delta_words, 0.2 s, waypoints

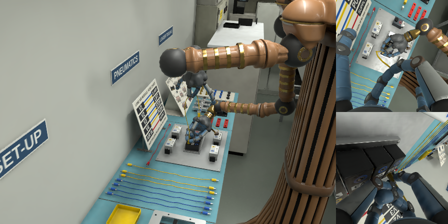R 156 992 1635, -61 55 -57, -40 -83 -39, 0, tips 0 21 144, 13 5 179, 0 -23 111, -13 4 179. L 166 678 1601, 10 92 37, 55 -36 76, 0, tips 0 7 164, 115 0 177, 0 -7 163, -116 0 177. Base. Camera 1071, 1 44 90, 100 -2 0

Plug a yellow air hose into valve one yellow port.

R down 4 tipaway 0t500514479i482496490m500497504r518496489 L right 0 open 1t500479479i500500500m500530468r500500500 B500500500
